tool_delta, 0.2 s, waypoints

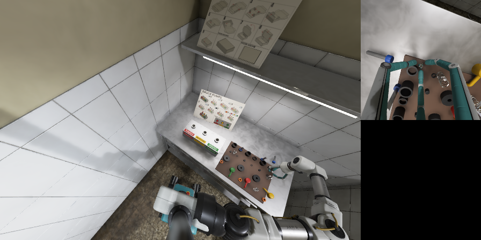R 753 1072 171, 0 100 0, -77 0 -64, 27, tips 0 -20 200, 18 10 200, -17 10 200. Base. Camera 1095, -1 84 54, 100 1 0

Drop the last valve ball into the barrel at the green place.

R500500501500500500499t500501500i499499500m501499500 B500500500
